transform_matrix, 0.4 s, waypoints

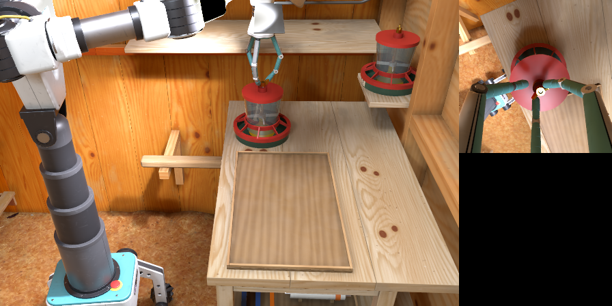R 624 176 199, -1 0 -100, 55 -84 -1, 30, tips 0 -21 199, 18 11 199, -18 11 199. Base. Camera 449 -1154 840, 4 82 -57, 100 -7 -2
matrix: 0.836 0.549 -0.007 0.624 0.549 -0.836 0.002 0.176 -0.005 -0.006 -1.000 0.199; gripper: 0.030; thumb: 0.000 -0.021 0.199; index: 0.018 0.011 0.199; middle: -0.018 0.011 0.199
base: 0.000 0.000 0.000

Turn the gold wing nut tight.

matrix: 0.975 -0.223 -0.002 0.632 -0.223 -0.975 0.004 0.177 -0.003 -0.003 -1.000 0.199; gripper: 0.028; index: 0.017 0.012 0.200; middle: -0.016 0.009 0.199
